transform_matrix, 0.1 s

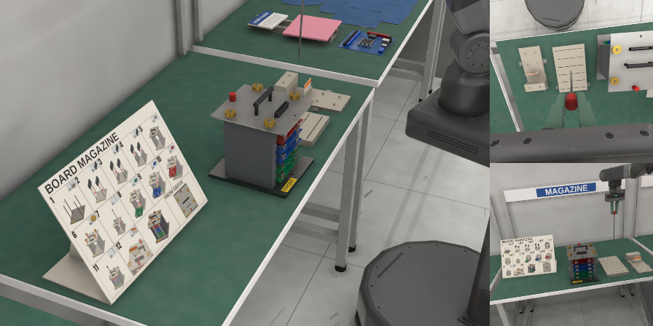R 462 237 1244, 1 0 -100, -26 97 -1, 17. Base. Camera -606 1736 1906, 54 -63 -55, -76 -65 0
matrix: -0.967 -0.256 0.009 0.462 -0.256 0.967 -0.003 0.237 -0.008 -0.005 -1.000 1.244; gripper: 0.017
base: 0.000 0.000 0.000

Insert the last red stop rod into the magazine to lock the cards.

matrix: -0.798 -0.602 0.001 0.419 -0.602 0.798 0.005 0.285 -0.004 0.003 -1.000 1.264; gripper: 0.000
